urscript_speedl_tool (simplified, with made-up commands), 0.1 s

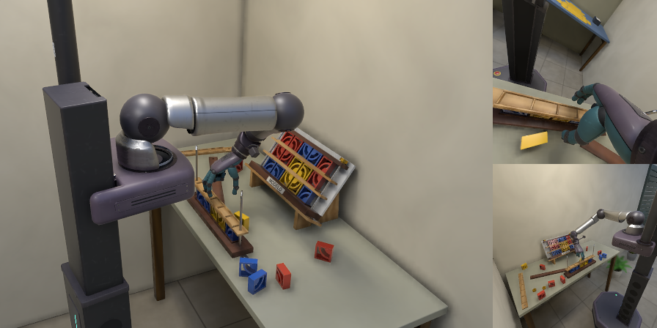R -49 835 1437, 1 100 -8, -98 0 -17, 66, tips 15 7 124, 24 88 126, 6 88 126, -10 40 66, -21 40 59. Base. Camera 960, 2 45 89, 100 -4 0

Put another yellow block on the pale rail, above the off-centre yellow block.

speedl(in_tool([0.004, -0.072, -0.020, -0.09, 0.14, 0.69]), a=5)
rq_move(85)
set_thumb([0.000, -0.021, 0.000])
set_index([0.000, 0.000, 0.000])
set_middle([0.000, 0.000, 0.000])
set_ring([0.000, 0.000, 0.000])
set_little([0.000, 0.000, 0.000])
set_base([0.000, 0.000, 0.00])
